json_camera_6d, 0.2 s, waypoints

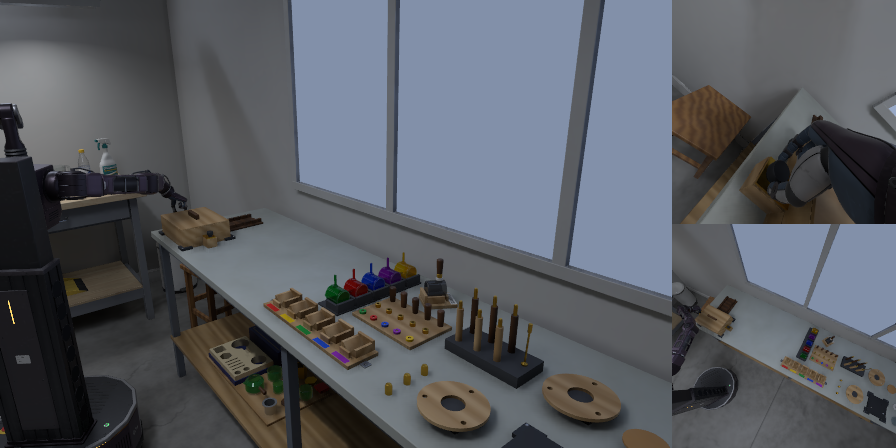R -754 -53 2358, 2 95 31, 79 -21 58, 16, tips 9 19 104, 14 58 105, 6 37 53, -9 36 47, -18 35 43. Base. Camera 732, -2 -95 -31
{"arm": {"position": [-0.754, -0.053, 2.358], "rotation": [-0.615, -0.230, 0.754, 0.788, -0.207, 0.580], "gripper": 0.016, "thumb": [0.009, 0.019, 0.104], "index": [0.014, 0.058, 0.105], "middle": [0.006, 0.037, 0.053], "ring": [-0.009, 0.036, 0.047], "little": [-0.018, 0.035, 0.043]}, "base": [0.000, 0.000, 0.000]}

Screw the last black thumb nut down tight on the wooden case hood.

{"arm": {"position": [-0.753, -0.053, 2.358], "rotation": [-0.614, -0.230, 0.755, 0.789, -0.206, 0.579], "gripper": 0.019, "thumb": [0.009, 0.017, 0.104], "index": [0.014, 0.060, 0.105], "middle": [0.006, 0.038, 0.053], "ring": [-0.009, 0.036, 0.047], "little": [-0.018, 0.035, 0.043]}, "base": [0.000, 0.000, 0.000]}
